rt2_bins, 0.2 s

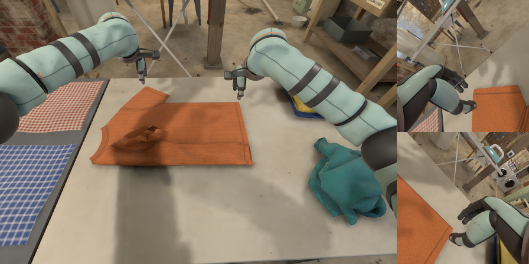R 673 -157 75, 0 0 -100, 100 0 0, 30, tips 13 18 104, 18 60 105, 3 61 106. L 760 148 75, 0 0 -100, -100 -9 0, 29, tips 13 -19 105, 18 -60 106, 3 -60 105. Base. Head -3 35. Camera 221 -5 441, 63 -4 -78, -5 -100 1

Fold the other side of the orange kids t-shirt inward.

0 134 127 118 128 128 128 162 128 128 128 128 128 128 128 128 128 139 129 118 128 128 136 164 128 128 128 128 128 128 128 128 128 128 128 128 128 128
